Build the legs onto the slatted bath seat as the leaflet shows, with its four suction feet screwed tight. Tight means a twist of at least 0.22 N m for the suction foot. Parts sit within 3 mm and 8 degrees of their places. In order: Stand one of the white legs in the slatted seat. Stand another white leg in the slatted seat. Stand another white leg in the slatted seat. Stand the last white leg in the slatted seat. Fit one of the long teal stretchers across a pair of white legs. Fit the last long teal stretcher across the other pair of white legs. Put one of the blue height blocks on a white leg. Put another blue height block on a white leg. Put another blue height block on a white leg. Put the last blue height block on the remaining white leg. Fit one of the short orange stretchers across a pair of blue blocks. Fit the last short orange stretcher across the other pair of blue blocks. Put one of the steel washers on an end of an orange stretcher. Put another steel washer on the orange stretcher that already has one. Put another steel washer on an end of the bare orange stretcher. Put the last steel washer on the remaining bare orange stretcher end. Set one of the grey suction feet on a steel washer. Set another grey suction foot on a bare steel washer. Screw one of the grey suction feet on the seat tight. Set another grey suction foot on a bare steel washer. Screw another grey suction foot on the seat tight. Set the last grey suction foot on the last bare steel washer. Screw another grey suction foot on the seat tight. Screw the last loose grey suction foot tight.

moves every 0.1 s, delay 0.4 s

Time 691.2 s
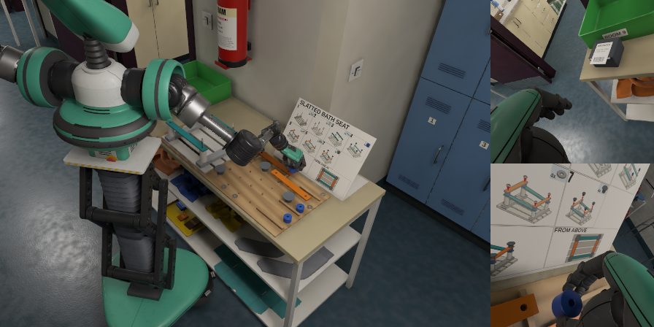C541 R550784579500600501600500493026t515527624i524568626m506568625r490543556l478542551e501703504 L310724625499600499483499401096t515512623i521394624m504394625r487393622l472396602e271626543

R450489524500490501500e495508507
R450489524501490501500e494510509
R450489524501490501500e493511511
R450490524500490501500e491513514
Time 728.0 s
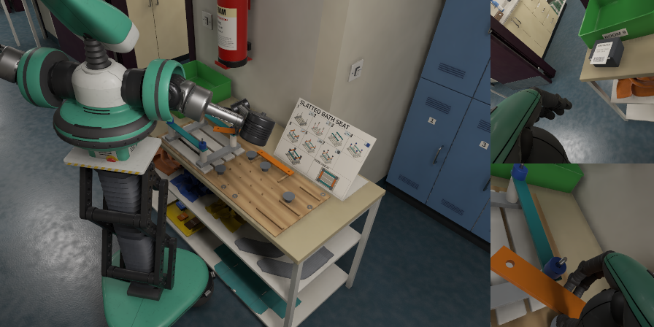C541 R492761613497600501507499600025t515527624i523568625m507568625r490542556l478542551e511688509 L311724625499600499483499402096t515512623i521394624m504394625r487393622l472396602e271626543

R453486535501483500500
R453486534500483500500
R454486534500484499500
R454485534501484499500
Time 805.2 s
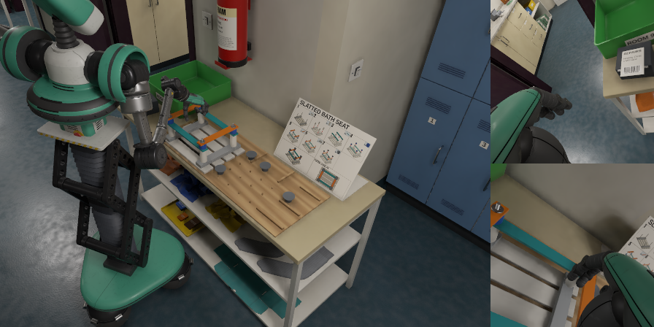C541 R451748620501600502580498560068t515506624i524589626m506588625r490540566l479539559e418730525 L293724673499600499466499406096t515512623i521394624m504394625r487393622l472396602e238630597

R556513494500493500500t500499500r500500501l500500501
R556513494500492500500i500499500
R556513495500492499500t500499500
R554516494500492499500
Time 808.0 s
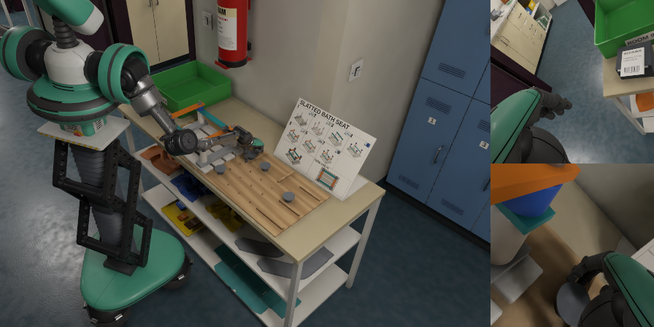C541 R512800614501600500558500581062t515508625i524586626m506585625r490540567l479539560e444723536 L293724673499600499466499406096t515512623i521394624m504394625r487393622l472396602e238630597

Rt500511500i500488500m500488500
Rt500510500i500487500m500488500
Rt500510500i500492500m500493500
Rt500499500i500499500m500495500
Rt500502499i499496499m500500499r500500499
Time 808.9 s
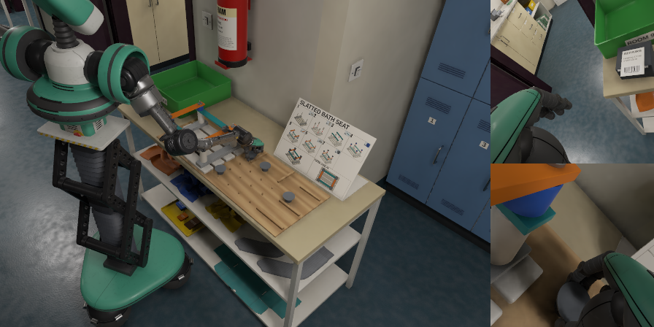C541 R512799614501600500558499581032t515521625i524570626m506567626r490540567l479539560e444723536 L293724673499600499466499406096t515512623i521394624m504394625r487393622l472396602e238630597

R500479500i499494499r500500497
R500474500r500500497l500500498
R500476500r500500497l500500498
R500486500
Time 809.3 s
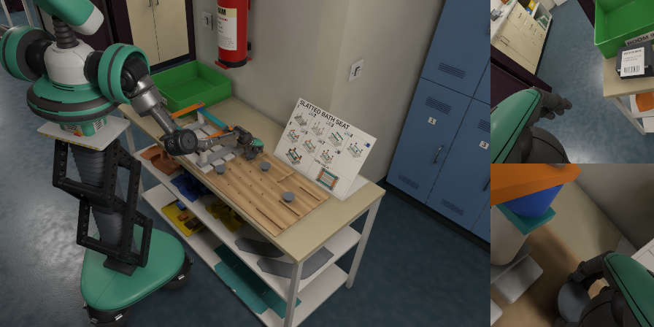C541 R512799614501600500558500581029t515523624i524568626m506566625r490540563l479539557e444722535 L293724673499600499466499406096t515512623i521394624m504394625r487393622l472396602e238630597

R500496500500500501500r500501497l500501498
hold
hold
R500487501r500501499l500501498
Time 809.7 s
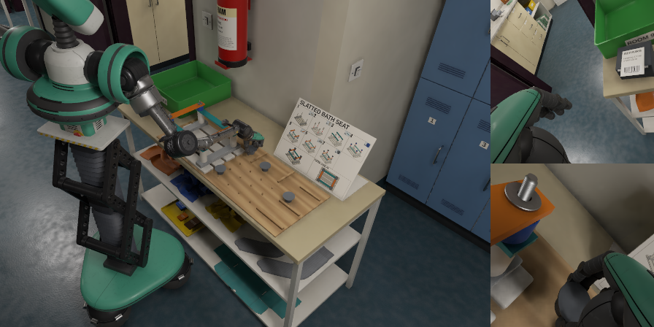C541 R512789614501600500558499581028t515523624i524568626m506566624r490540560l479540554e445721531 L293724673499600499466499406096t515512623i521394624m504394625r487393622l472396602e238630597

R500474500
R501458500
R500449501r499501499
R495444506
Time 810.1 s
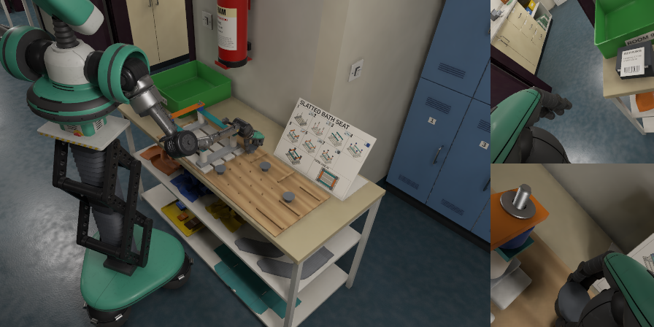C541 R512789614500600500558500581028t515523624i524568626m506566624r490541557l479541552e445721532 L293724673499600499466499406096t515512623i521394624m504394625r487393622l472396602e238630597

R488447512
R476460523500500500500
R466473533
R459487539501501500500
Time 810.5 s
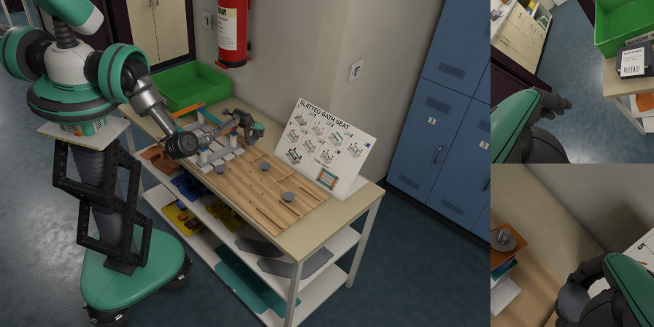C541 R512771614501600500558499581028t515523624i524568626m506566624r490542556l478542551e448718526 L293724673499600499466499406096t515512623i521394624m504394625r487393622l472396602e238630597

R458495540
R457499541501501499500
R457499541
R457499540
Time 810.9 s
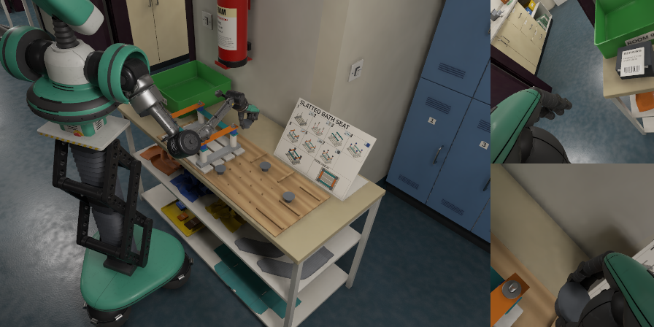C541 R501757624501600500559499581028t515523624i524568626m506566624r490542556l478542551e447719531 L293724673499600499466499406096t515512623i521394624m504394625r487393622l472396602e238630597

R457499540501500499500
R457499540
R456498541501501499500
R457498541
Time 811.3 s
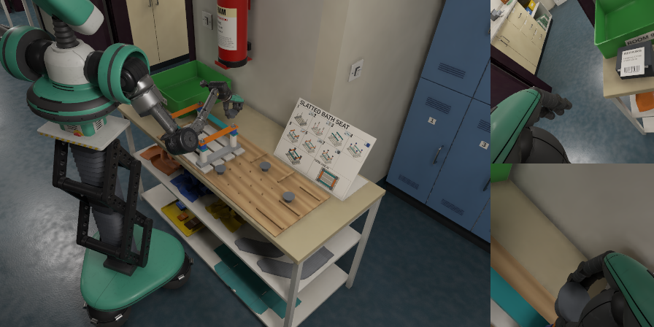C541 R484756641502600501560497580028t515523624i524568626m506566624r490542556l478542551e443724543 L293724673499600499466499406096t515512623i521394624m504394625r487393622l472396602e238630597

R457499540502501499500
R457499539
R458499538e485496533
R468504529501500499500e496493525
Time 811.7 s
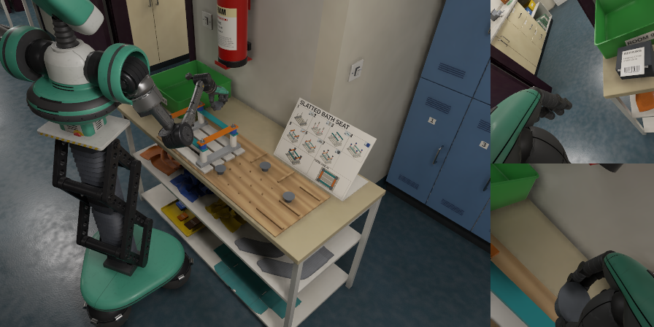C541 R467756658504600502561496579028t515523624i524568626m506566624r490542556l478542551e436727557 L293724673499600499466499406096t515512623i521394624m504394625r487393622l472396602e238630597

R481509518e499495514
R492509508e498499506
Re498500502
hold
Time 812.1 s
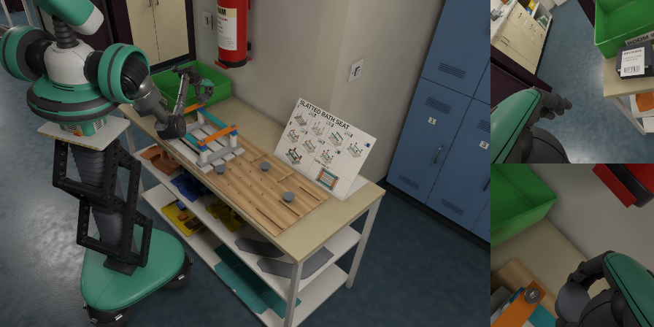C541 R450755674504600504561494579028t515523624i524568626m506566624r490542556l478542551e431725570 L293724673499600499466499406096t515512623i521394624m504394625r487393622l472396602e238630597

hold
R500502500500501500500
R500505500
R500507500500501500500
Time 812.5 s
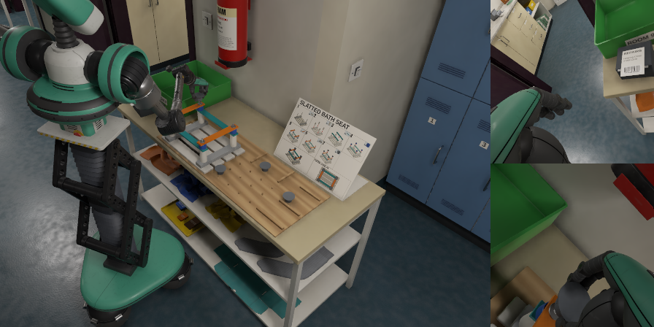C541 R447758678505600504561494579028t515523624i524568626m506566624r490542556l478542551e430725572 L293724673499600499466499406096t515512623i521394624m504394625r487393622l472396602e238630597

R500507499
R500507500
R500506500
R500504500
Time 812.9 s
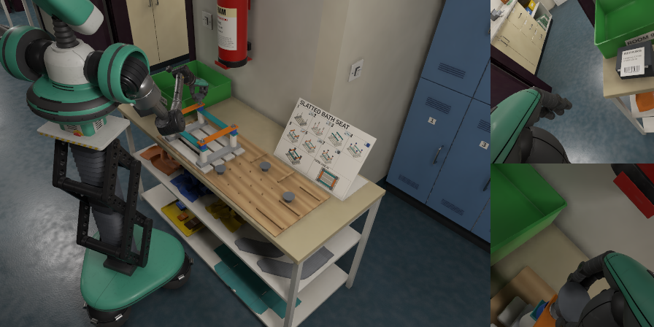C541 R447759678505600504562494578028t515523624i524568626m506566624r490542556l478542551e429725571 L293724673499600499466499406096t515512623i521394624m504394625r487393622l472396602e238630597

hold
hold
Rt500503500i500497500m500499500
Rt500499500i500499500m500499500
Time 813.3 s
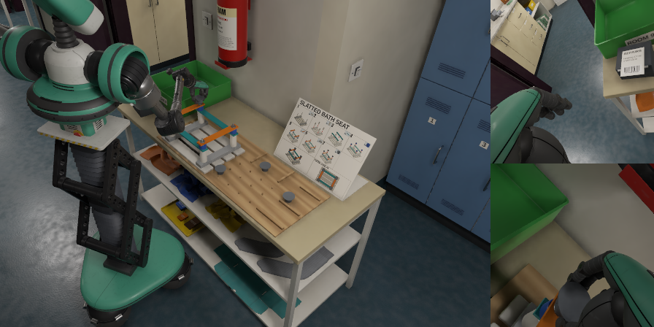C541 R447762678505600504562494578028t515524624i524568626m506566624r490542556l478542551e429725571 L293724673499600499466499406096t515512623i521394624m504394625r487393622l472396602e238630597

Ri500501500m500501500
Rt500498500i500501500m500502500
Rt500498500i500502500m500503500
Rt500497500i500502500m500503500
Rt500492500i499510499m500510500r500500503l500499503
Rt500486500i499514499m500515500r500499504
Rt500489500i500512499m500514500r501497505l501498506
Ri500506500r500499505l500499504
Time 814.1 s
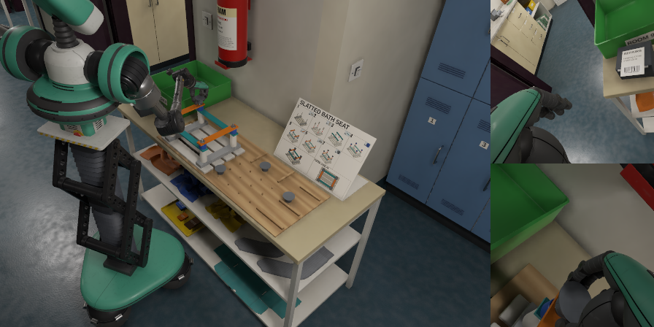C541 R447762678505600504562494578033t515522624i524572626m506568625r490542556l478542551e429725571 L293724673499600499466499406096t515512623i521394624m504394625r487393622l472396602e238630597

Rr500500504l500500503
Rr500501503l500500502
Ri500499500m500500501r500500502
Rr500500502
